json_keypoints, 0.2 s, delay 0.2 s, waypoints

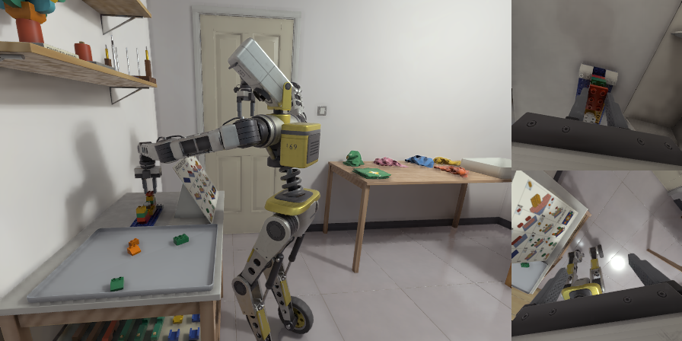R 345 -205 466, 0 0 -100, 0 -100 0, 110. L 587 258 104, 1 -2 -100, -75 -66 0, 31. Base. Camera -447 936 503, 52 -82 -25, -84 -54 1
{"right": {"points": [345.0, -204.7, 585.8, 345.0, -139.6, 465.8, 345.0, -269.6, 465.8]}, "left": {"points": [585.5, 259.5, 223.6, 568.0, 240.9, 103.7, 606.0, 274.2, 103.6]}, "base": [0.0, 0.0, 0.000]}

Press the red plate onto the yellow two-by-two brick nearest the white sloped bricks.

{"right": {"points": [345.0, -204.8, 585.8, 345.0, -139.8, 465.8, 345.1, -269.8, 465.7]}, "left": {"points": [585.9, 256.5, 214.6, 571.0, 243.5, 94.6, 601.8, 270.0, 94.7]}, "base": [0.0, 0.0, 0.001]}
